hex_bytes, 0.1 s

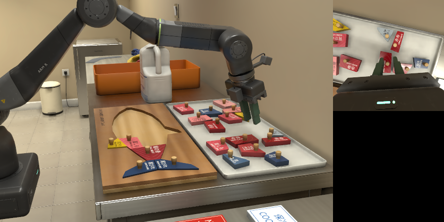R 238 332 983, 28 95 17, 51 0 -86, 27. Base. Camera 417, -1 30 95, 100 2 0

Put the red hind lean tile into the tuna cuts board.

88585587C7F480F835C22800800800
